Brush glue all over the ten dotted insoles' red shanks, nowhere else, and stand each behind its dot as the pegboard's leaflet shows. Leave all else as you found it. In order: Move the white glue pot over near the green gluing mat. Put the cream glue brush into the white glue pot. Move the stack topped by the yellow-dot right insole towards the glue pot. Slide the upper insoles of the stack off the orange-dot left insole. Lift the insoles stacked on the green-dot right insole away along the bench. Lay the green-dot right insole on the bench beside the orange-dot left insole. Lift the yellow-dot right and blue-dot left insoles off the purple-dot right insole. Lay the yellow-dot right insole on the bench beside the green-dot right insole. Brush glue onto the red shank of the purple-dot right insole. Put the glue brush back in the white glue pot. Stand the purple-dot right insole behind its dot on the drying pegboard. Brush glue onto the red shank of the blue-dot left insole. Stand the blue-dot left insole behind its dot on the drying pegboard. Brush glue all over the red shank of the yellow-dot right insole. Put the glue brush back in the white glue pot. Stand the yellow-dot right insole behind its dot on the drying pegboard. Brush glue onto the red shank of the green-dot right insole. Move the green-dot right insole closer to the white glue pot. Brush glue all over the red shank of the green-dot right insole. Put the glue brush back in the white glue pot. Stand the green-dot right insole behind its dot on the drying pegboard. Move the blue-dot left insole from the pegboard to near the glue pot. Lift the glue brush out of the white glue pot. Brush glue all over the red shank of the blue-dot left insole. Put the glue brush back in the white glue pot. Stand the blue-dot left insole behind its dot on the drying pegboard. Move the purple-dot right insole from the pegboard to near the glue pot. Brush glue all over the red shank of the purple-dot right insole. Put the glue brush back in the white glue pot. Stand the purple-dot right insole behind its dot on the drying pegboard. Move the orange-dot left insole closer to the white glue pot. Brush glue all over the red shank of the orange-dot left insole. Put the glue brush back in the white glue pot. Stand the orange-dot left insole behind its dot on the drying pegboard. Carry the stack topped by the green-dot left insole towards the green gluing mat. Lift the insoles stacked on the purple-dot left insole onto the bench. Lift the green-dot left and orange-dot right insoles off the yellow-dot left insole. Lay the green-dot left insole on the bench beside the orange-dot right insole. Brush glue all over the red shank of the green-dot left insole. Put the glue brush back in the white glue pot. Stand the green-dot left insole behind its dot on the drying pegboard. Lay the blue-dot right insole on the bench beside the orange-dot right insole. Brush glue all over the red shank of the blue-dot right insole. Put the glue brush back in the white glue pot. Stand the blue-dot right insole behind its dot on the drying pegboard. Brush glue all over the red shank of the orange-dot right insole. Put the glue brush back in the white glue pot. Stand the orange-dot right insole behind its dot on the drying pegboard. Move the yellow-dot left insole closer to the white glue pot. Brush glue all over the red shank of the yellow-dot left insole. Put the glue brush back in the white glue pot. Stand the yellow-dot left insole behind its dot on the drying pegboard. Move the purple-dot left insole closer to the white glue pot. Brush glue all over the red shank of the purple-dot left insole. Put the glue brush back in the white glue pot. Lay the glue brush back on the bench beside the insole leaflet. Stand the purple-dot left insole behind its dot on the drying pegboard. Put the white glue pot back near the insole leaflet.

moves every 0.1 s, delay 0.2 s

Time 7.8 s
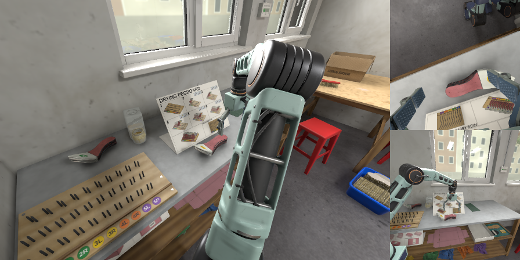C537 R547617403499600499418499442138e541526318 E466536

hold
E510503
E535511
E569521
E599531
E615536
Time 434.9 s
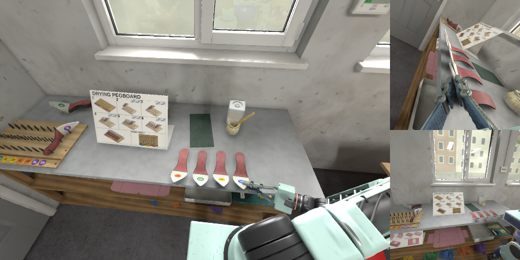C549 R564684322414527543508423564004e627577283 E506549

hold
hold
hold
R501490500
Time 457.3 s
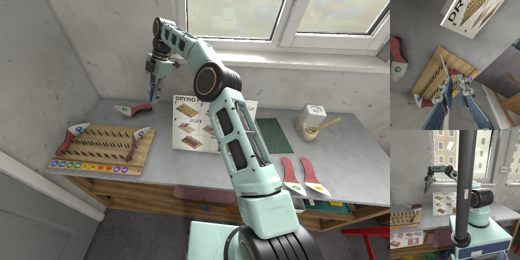C549 R456620396471593479570506429013e519560334 E506549

B501461500
B501461501
B500461501
B500461500
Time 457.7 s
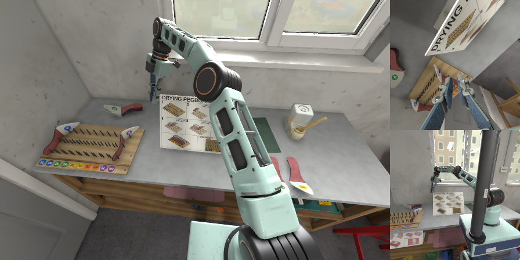C549 R456620396471593479570506429013e519560334 E506549

B501462500
B501463501
B501464501
B501464500
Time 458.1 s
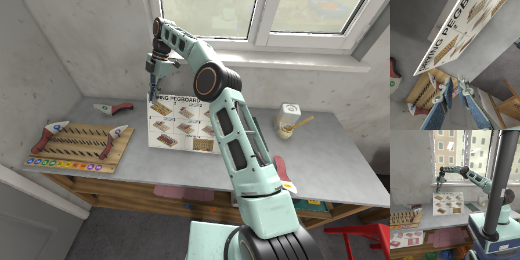C549 R455620396471593479570506429013e519560334 E506549

B501465500
B500466501
B500467501
B500468500
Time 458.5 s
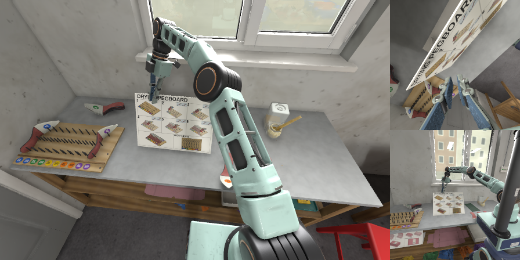C549 R455620396471593479570506429013e519560334 E506549

B501469500
B501470500
B501471501
B500472501
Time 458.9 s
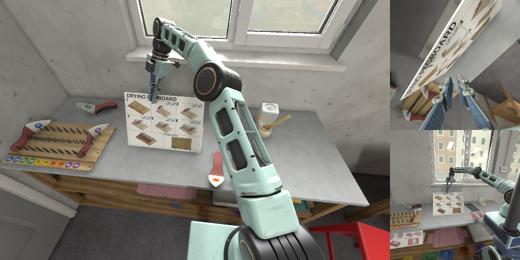C549 R455620396471593479570506429013e519560334 E506549

B500473500
B501475500
B501476500
B500477500
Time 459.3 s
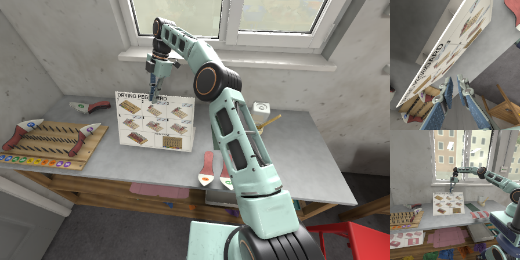C549 R455620396471593479570506429013e519560334 E506549

B500479500
B500481501
B501482501
B501482500
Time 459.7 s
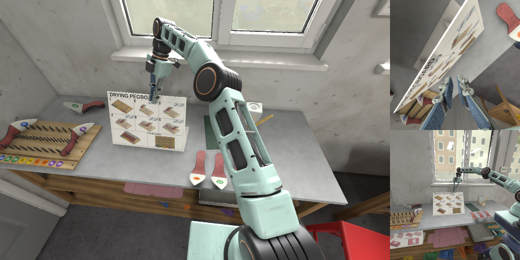C549 R455620396471593479570506429013e519560334 E506549

B500484500
B500486500
B500488500
B500489500
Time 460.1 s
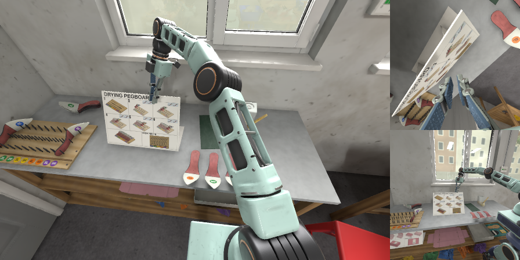C549 R455620396471593479570506429013e519560334 E506549

B500490500
B500492500
B500494500
B500496500
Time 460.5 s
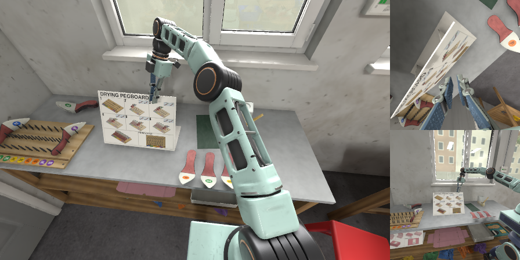C549 R455620396471593479570506429013e519560334 E506549

B500497500
hold
hold
hold
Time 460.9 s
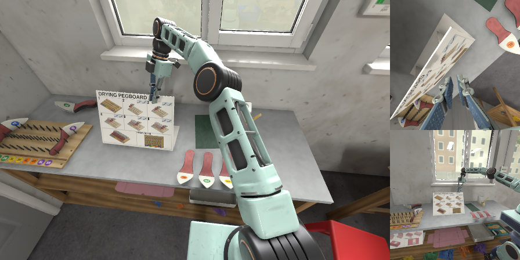C549 R455620396471593479570506429013e519560334 E506549

R506498501499505499500
R515496501497511497533
R526494502495519496500
R534494503494526494500
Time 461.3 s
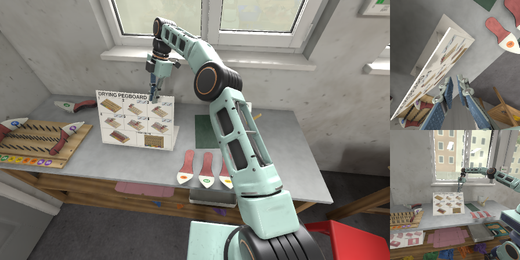C549 R457619396471593480568505427013e520559334 E506549

R539494504493529493500
R540496504492530493500
R540498504492531494500
R540499503493531494500
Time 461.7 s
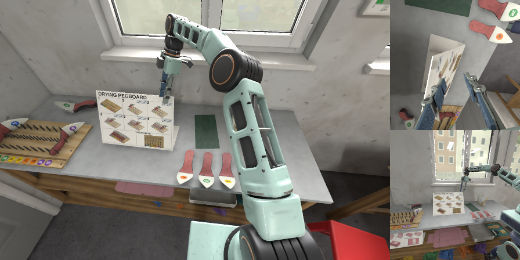C549 R468617398472594482543495410045e529551332 E506549

R540499503493531493500
R540500504493531494500
R540502504493531494500
R539502503493530494500
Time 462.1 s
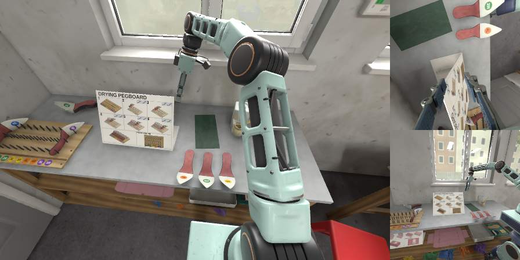C549 R488616400473595484490481402046e538544329 E506549

R539503503493531494500
R540504504494531495500
R541505504494531495500
R540505504494532495500
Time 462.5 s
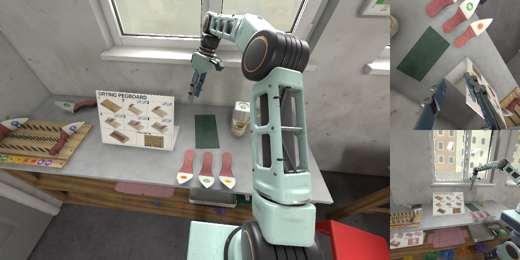C549 R503617402475596486450475417046e544540326 E506549

R539506504494531495500
R540507504494531495500
R541508504494532496500
R539508504495531496500
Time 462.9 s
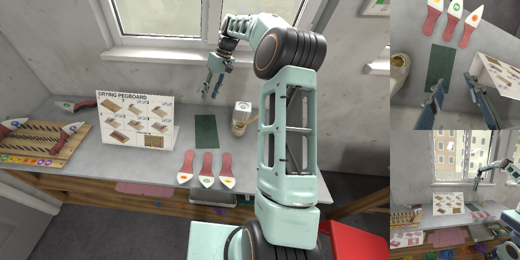C549 R523620404477597490413474458046e549538325 E506549

R540510503495531496500
R539511504495531496500
R540512504495532496500
R539512504496531497500
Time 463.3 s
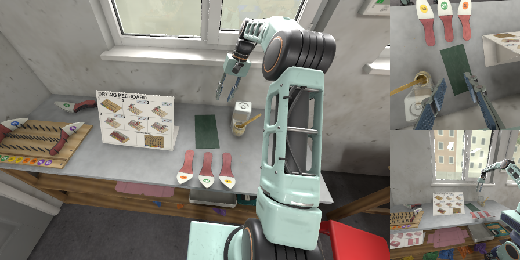C549 R541623406478597492402479506046e553539325 E506549

R539513503496532497500
R540513504496532497500
R540514504496532497500
R540515504496531497500
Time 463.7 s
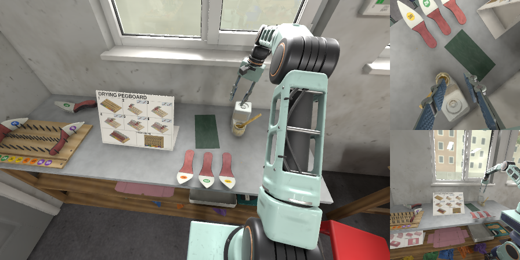C549 R558629408480598495416486553046e557542326 E506549

R539517504496531498500
R540518504496532498500
R539519504497532498500
R536519503498529498500
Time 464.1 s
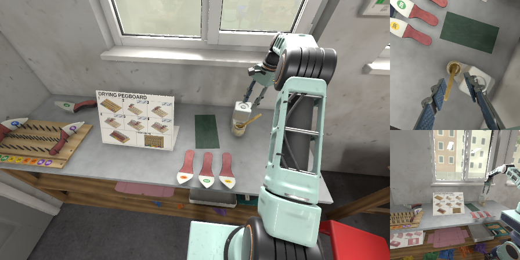C549 R576636410482598497451494587046e563549330 E506549

R528515502498522499500
R518511502499515499500
R508506502500507499500
R502501500
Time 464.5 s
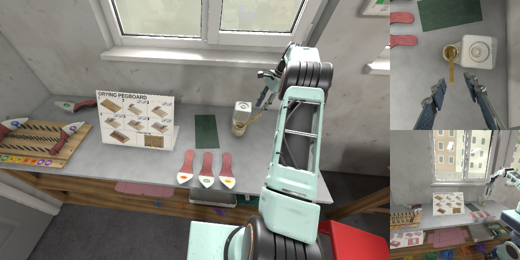C549 R591644412484599499491499600046e569557332 E506549

R500499500500500500500
hold
hold
R498504496500500500490
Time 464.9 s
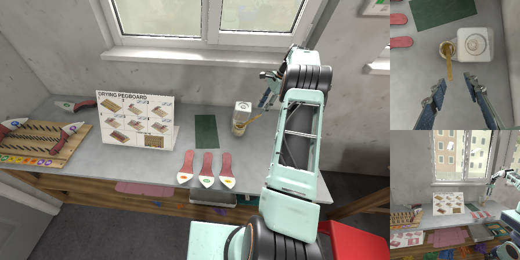C549 R593645412484599500498499600046e570559333 E506549

R496507492
R495511493499500499500
R495515496
R497518499
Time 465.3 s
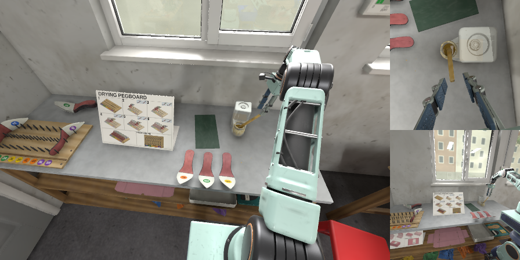C549 R592647410484599500498499600037e569556332 E506549

R498518500
R498516500
R497512500
R499506500
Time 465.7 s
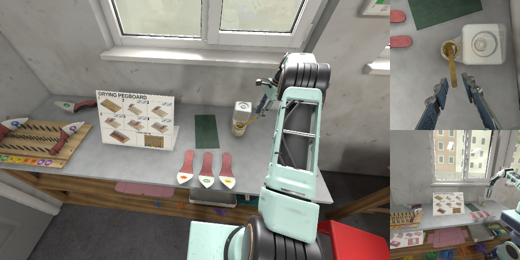C549 R591654409485599499498500600036e568558333 E506549

hold
hold
R500500500500500500473
hold
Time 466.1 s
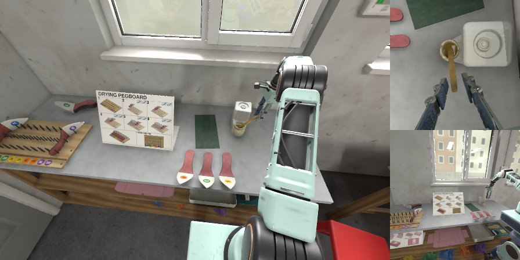C549 R590657409485599499498500600036e568559333 E506549

hold
hold
hold
hold
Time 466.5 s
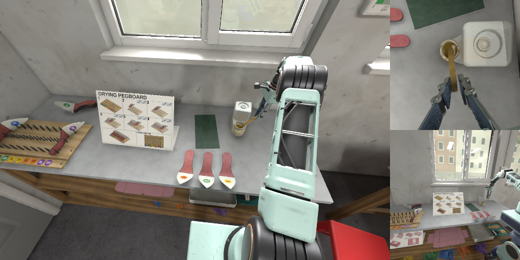C549 R590657409485599499498500600019e568559333 E506549

R500500500500500500496
R500500500500500500504
hold
hold
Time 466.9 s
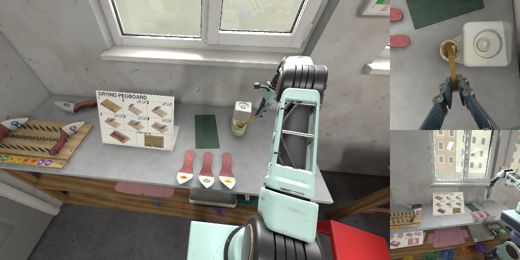C549 R590657409485599499498500600013e568559333 E506549

hold
hold
R496495500500500497500
R492491500500500493500
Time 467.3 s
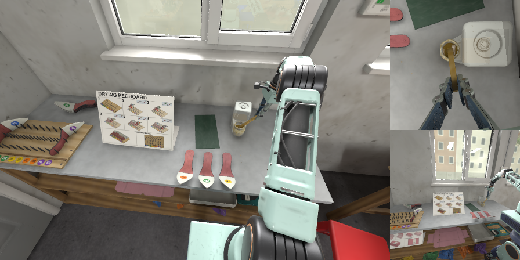C549 R590657409485599499498500600013e568559333 E506549

R489487501500500490500
R489486500500500489500
R489486500500500489500
R489485500500500489500
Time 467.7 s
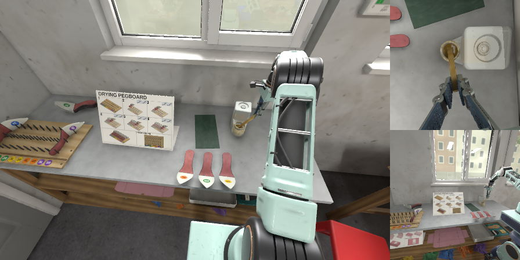C549 R588655409492600500498500600013e561554333 E506549

R490483501500500489500
R492480501500500490500
R494477500500500491500
R496476499500500492500
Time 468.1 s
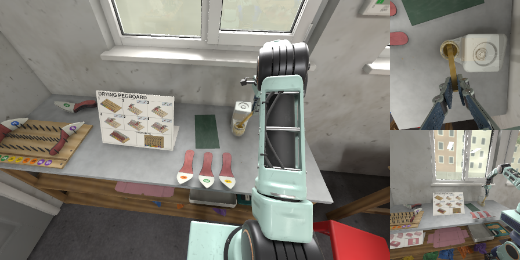C549 R583648409509600500498500600013e549547330 E506549

R496481499499500494500
R497488500499500496500
R499494501
R499496500500500499500
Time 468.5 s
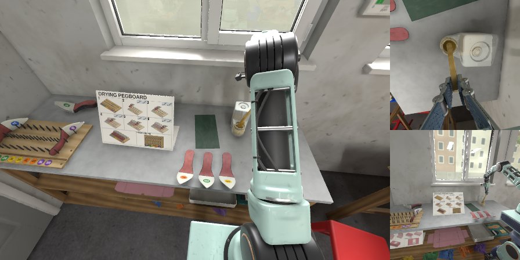C549 R581637409522597501498500600013e542542328 E506549

R499497500500500499500
R498497500500500499500
R499498500500500499500
R499498500500500499500
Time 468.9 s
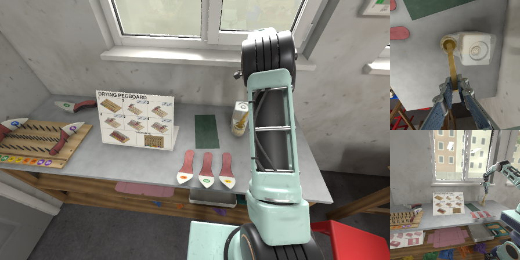C549 R580635409525597501498500600013e540542328 E506549

R499497500
R499497500500500499500
R498497500
R498497500500500499500
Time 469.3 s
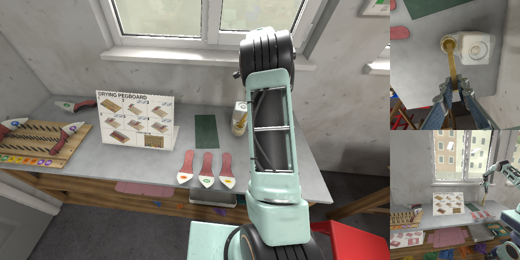C549 R580634409526596501498500600013e540541327 E506549

R499497500
R499497500500500499500
R499497500
R498497500500500499500
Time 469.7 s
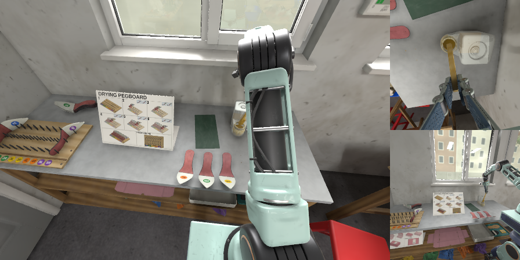C549 R579633409528596501498500600013e539541327 E506549

R499497500
R499497500500500499500
R499497500
R499497500500500499500
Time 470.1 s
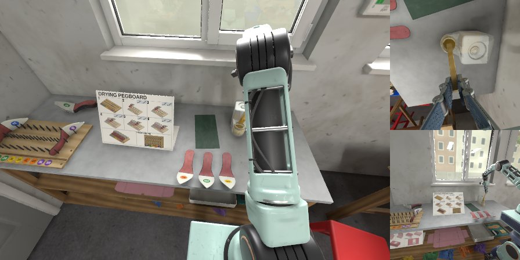C549 R578632409529596501498500600013e538541326 E506549

R499497500
R498497500500500499500
R498497500
R498497500500500499500
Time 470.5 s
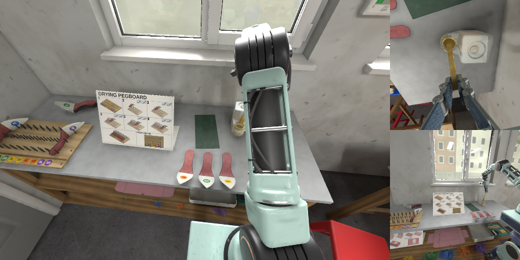C549 R578630409530595501498500600013e537540326 E506549

R499496500
R499495498
R500496491500501506500
R502499482501501512500
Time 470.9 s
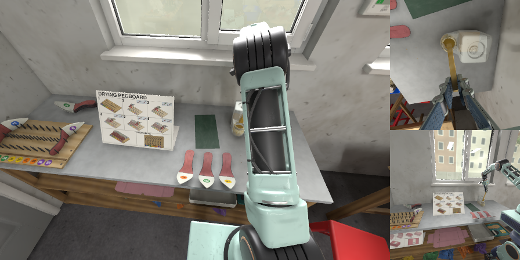C549 R577629409531595501498500600013e536540326 E506549

R504506476502501516500
R503513473502501518500
R502518473501501519500
R502519473501501519500
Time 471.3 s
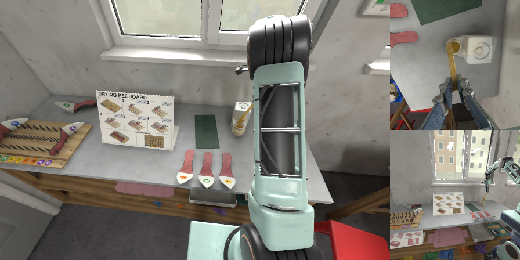C549 R578629402517599502499498600013e542533321 E506549

R503520473501501519500
R503521473501501519500
R503524472501501519500
R503525472501501519500
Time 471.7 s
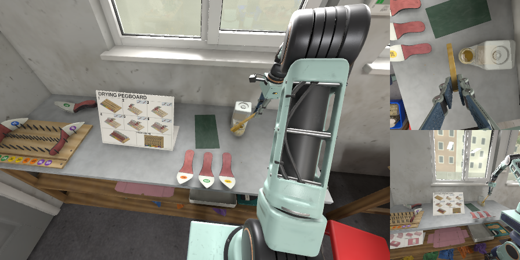C549 R579637390489599504502497600013e555529315 E506549

R503526473501501519500
R503528473501501519500
R503529472500501519500
R503530472500501519500
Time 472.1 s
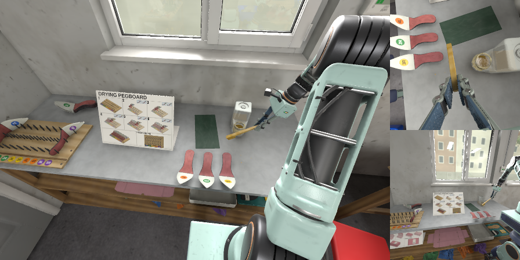C549 R580648378461592505505496600013e570532314 E506549

R503531473501501518500
R503533472500501518500
R503535472500501518500
R503535474500501518500
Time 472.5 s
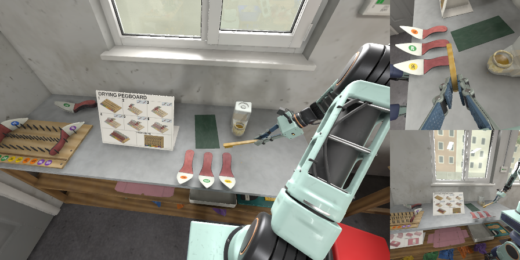C549 R582661366437577507507497600013e587543314 E506549

R502529479500501514500
R501520486500501509500
R500511493500500504500
hold
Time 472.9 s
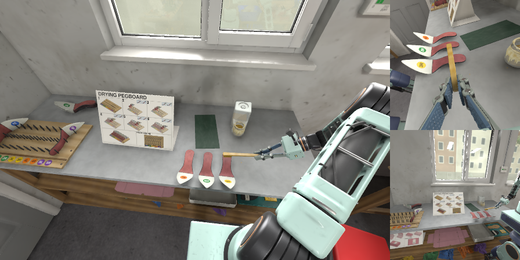C549 R583675355419558507509500600013e603563313 E506549

hold
hold
R501503500
R501506500499501499500
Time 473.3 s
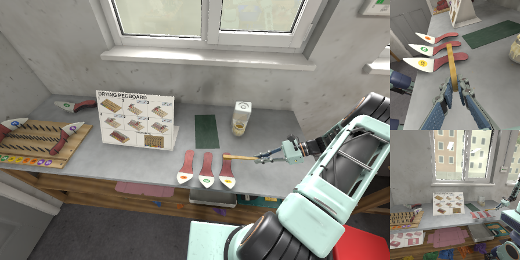C549 R583678354417555508509500600013e605567313 E506549

R501507500
R500507499499501499500
R500510500
R500512500499500500500
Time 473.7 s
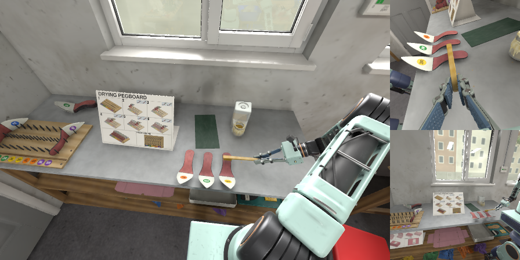C549 R583680354418556508510501600013e606568314 E506549

R501508502496500500500
R501502505492500500500
R502501512489500500500
R503503519488500500500
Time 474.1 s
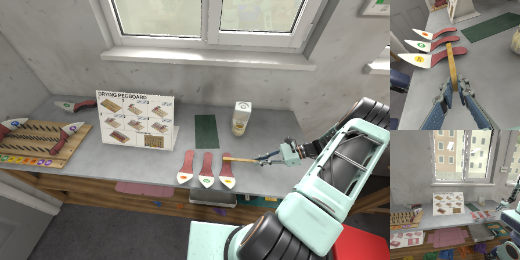C549 R584684354418556506510504599013e606571315 E506549

R502504520491500500500
R502504518495500500500
R503503517
R502504516
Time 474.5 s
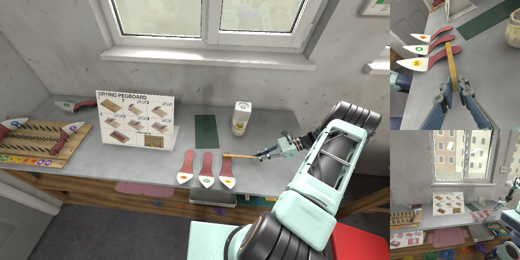C549 R584685361418557496510520598013e602579321 E506549

R502504515502501499500
R502502512504501499500
R500496499509500499500
R498491484513500498500
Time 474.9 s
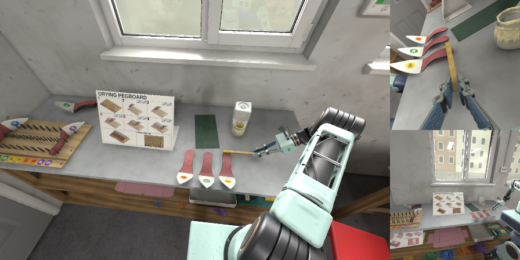C549 R585687368418557496510521597013e601585323 E506549

R496489467514500498500
R494492457514500498500
R494498461514499498500
R495503469514499498500
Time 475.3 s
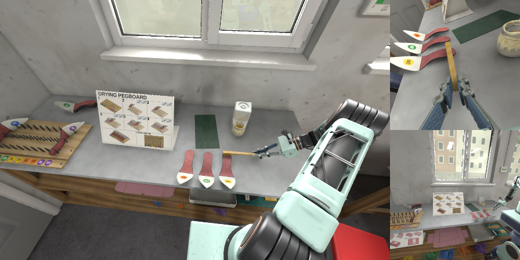C549 R585684362419559506511504599013e604573318 E506549

R497505476513499499500
R498505480511499499500
R498504484509500498500
R497504484508500498500
